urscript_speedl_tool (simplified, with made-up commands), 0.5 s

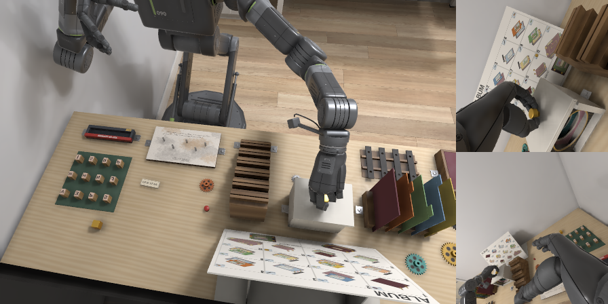R -271 458 601, 85 32 -42, -50 22 -84, 96, tips 15 -12 123, 21 106 124, 4 106 125, -13 107 122, -28 104 102. L 222 723 266, 29 92 -26, 48 10 87, 15, tips 13 -31 124, 23 -60 125, 7 -61 125, -10 -43 56, -22 -42 51. Base. Camera 860, -3 87 49, 100 3 0

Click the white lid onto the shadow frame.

right: speedl(in_tool([0.000, 0.003, 0.002, 0.00, 0.00, 0.00]), a=5)
right: rq_move(0)
right: set_thumb([0.000, 0.000, 0.000])
right: set_index([0.000, 0.000, 0.000])
right: set_middle([0.000, 0.000, 0.000])
right: set_ring([0.000, 0.000, 0.000])
right: set_little([0.000, 0.000, 0.000])
left: speedl(in_tool([-0.015, 0.001, -0.030, 0.06, -0.02, -0.03]), a=5)
left: rq_move(255)
left: set_thumb([0.000, 0.003, 0.000])
left: set_index([0.000, 0.000, 0.000])
left: set_middle([0.000, 0.000, 0.000])
left: set_ring([0.000, 0.000, 0.000])
left: set_little([0.000, 0.000, 0.000])
set_base([0.000, 0.000, 0.000])
